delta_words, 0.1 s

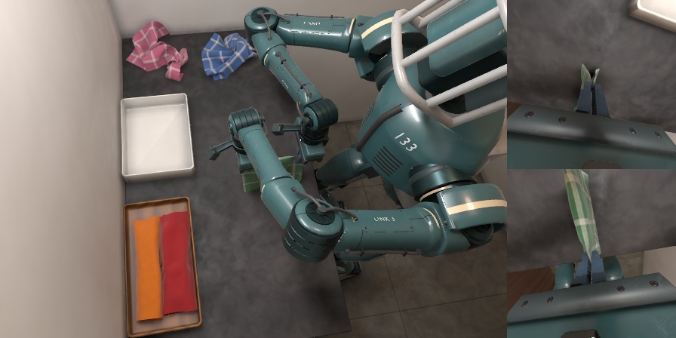R 182 940 471, -5 100 -1, -19 -1 98, 5. L 35 936 442, 4 100 1, -19 0 98, 5. Camera 1063, 5 91 42, 100 -6 0

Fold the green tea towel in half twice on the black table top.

R up 3 ccw 1 close 1 L left 1 up 1 tipaway 0 open 2
